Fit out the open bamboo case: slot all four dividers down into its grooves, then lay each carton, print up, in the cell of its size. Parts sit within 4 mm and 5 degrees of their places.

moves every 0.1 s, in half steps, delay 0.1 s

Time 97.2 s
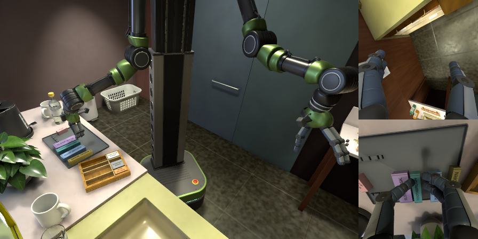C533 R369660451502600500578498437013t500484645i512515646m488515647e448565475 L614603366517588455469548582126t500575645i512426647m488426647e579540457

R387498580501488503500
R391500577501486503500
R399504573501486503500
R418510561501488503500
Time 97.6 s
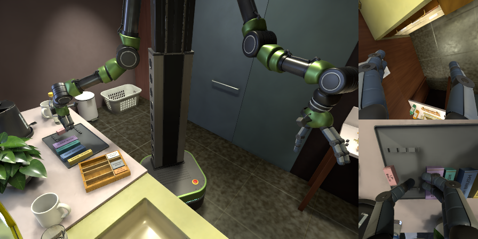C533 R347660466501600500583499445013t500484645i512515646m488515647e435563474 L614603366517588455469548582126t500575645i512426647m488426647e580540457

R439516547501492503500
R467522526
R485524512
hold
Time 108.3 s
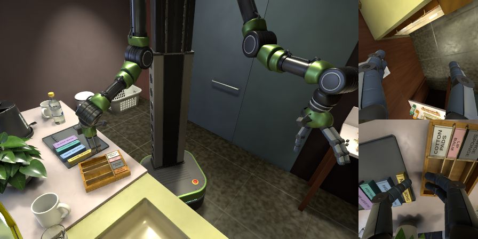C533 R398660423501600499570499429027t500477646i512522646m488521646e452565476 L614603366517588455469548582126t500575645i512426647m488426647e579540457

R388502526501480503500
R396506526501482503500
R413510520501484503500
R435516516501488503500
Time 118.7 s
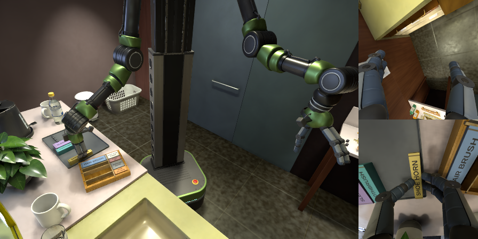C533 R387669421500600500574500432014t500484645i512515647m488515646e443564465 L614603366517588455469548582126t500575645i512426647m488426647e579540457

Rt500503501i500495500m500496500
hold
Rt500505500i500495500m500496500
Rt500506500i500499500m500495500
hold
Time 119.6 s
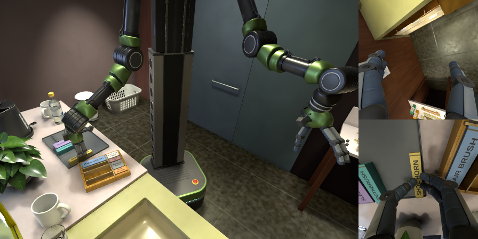C533 R386668421499600500574500432004t500489646i512511647m488510647e444564465 L614603366517588455469548582126t500575645i512426647m488426647e579540457

Rt500510495i500493497m500493496
R501500503t500512495i500493497m500492496
R501490503
R501472503
R502448501
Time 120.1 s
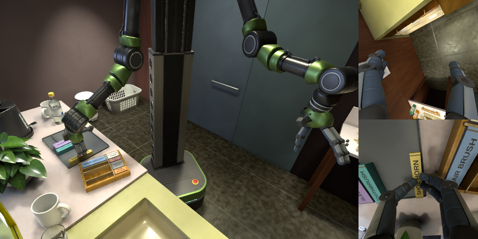C533 R387667421500600500574500432004t500490646i512511647m488510647e444564466 L614603366517588455469548582126t500575645i512426647m488426647e579540457

R507436497500502500500
R515438491500506500500
R536452478500512500500
R558468461500520500500
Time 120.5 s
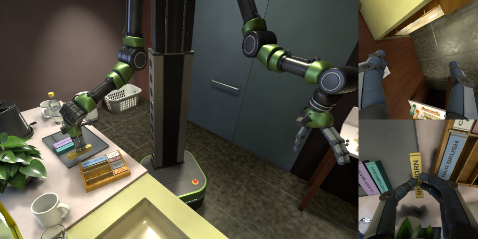C533 R390656419500600500570500429004t500490646i512511647m488511647e448565470 L614603366517588455469548582126t500575645i512426647m488426647e579540457

R582484446500524500500
R597496434498526499500
R593506436498524499500
R577514447498522499500
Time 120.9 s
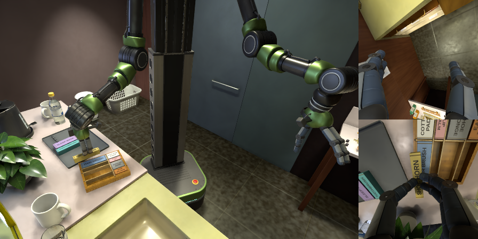C533 R404655409499600500560500420004t500490646i512511647m488511647e449564467 L614603366517588455469548582126t500575645i512426647m488426647e579540457

R552520467501516498500
R527526484
R509522497
hold
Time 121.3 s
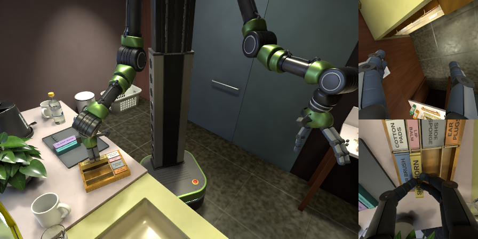C533 R411660405500600501554501416004t500490646i512511647m488511647e447563461 L614603366517588455469548582126t500575645i512426647m488426647e579540457

hold
hold
R499502502500500496500
R496506502504500491500
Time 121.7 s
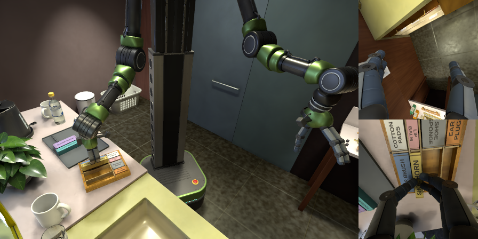C533 R411660405501600501554500416004t500490646i512511647m488511647e447563461 L614603366517588455469548582126t500575645i512426647m488426647e579540457

R496510502
R497512501
R497510501
R496506500
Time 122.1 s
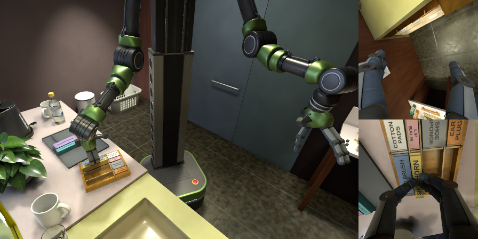C533 R410662404504600502555500416004t500490646i512511647m488511647e446563458 L614603366517588455469548582126t500575645i512426647m488426647e579540457

R497504501
R497502501
R499504502498500503500
R499504502497500505500
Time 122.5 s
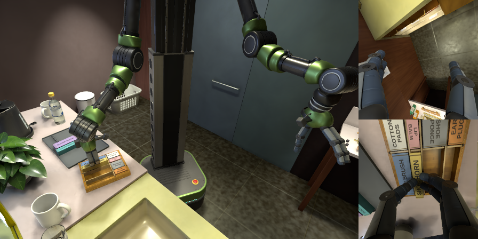C533 R410663405504600502554500416004t500490646i512511647m488511647e445562457 L614603366517588455469548582126t500575645i512426647m488426647e579540457

R503506502496500507500
R503504502496500507500
R503504502
R501502503498500503500
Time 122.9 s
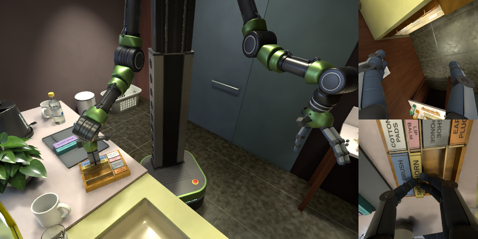C533 R411664405500600500554500416004t500490646i512511647m488511647e446563459 L614603366517588455469548582126t500575645i512426647m488426647e579540457

hold
hold
hold
R501504503
R501512503
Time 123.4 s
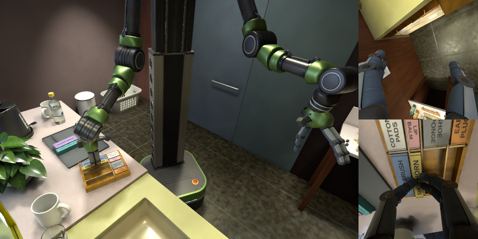C533 R411664405499600500554500416004t500490646i512511647m488511647e446563459 L614603366517588455469548582126t500575645i512426647m488426647e579540457

R501516503
R500516500
R499510502
R501506503
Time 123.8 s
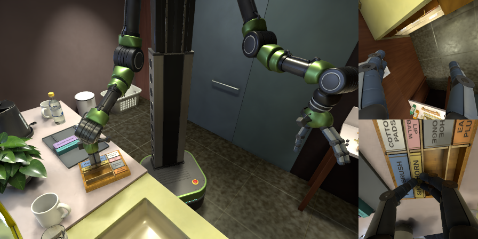C533 R411667405499600500554500416004t500490646i512511647m488511647e446562457 L614603366517588455469548582126t500575645i512426647m488426647e579540457

Rt500507497i500495498m500494498
Rt500499498i500500499m500500499
Rt500494500i500504500m500504500
Rt500494500i500505500m500505500
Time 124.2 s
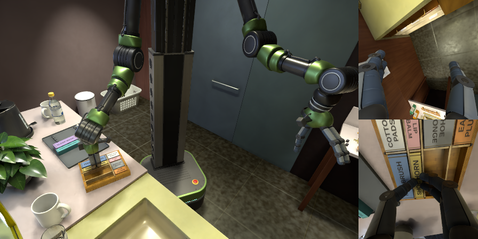C533 R411667405499600499554500416005t500489645i512511646m488511646e446562457 L614603366517588455469548582126t500575645i512426647m488426647e579540457

Rt500493501i500506501m500506501
Rt500494501i500503501
Rt500494501m500501500
R501500503
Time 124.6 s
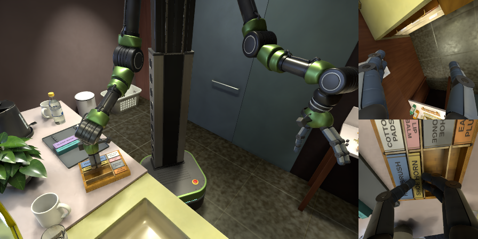C533 R411667405499600499555500416014t500485644i512516647m488516647e446562457 L614603366517588455469548582126t500575645i512426647m488426647e579540457

R500494504t500495502i500499500
R500486504t500495502
R500472504t500495502
R498462503t500494501i500502500m500502500
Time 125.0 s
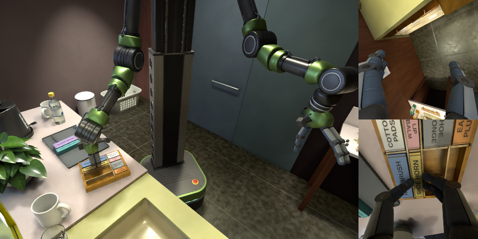C533 R411665405499600500554500416018t500480646i512515647m488516647e446563459 L614603366517588455469548582126t500575645i512426647m488426647e579540457

R492464509498498499500t500499500
R480474516500496500500t500501499
R461486532500490500500
R441490543500488500500
